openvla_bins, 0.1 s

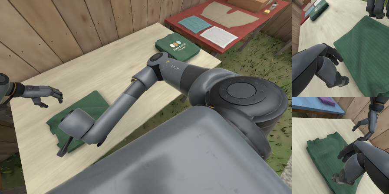R -305 153 502, 2 52 85, -89 -38 25, 46, tips 17 15 123, 26 78 125, 6 78 125, -15 79 121. L -506 32 569, -15 57 80, -77 45 -46, 47, tips 17 -15 124, 26 -79 124, 6 -78 125, -15 -78 121. Base. Camera 1451, 0 -49 -87

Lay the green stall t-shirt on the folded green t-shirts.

134 125 129 128 135 138 124 128 128 128 128 128 128 128 128 128 128 128 128 132 125 129 128 128 128 124 128 128 128 128 128 128 128 128 128 128 128 128 128 128 128
